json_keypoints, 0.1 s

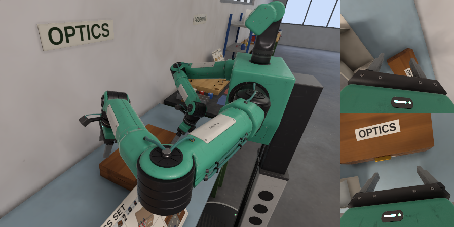R 354 -6 187, 38 -5 -92, -15 -99 -1, 110. L 551 366 332, 31 -1 -95, 68 -70 23, 74. Base. Camera 142 883 829, 25 -84 -48, -95 -32 6
{"right": {"points": [308.0, 0.0, 297.2, 363.8, 58.0, 187.0, 344.4, -70.3, 186.1]}, "left": {"points": [513.2, 366.3, 446.1, 582.4, 332.5, 342.7, 518.7, 398.7, 321.5]}, "base": [0.0, 0.0, 0.000]}

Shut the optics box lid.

{"right": {"points": [312.2, -35.1, 322.0, 357.1, 23.8, 207.4, 337.6, -104.5, 207.3]}, "left": {"points": [513.3, 366.2, 446.2, 582.3, 332.5, 342.6, 518.6, 398.7, 321.5]}, "base": [0.1, 0.2, 0.000]}
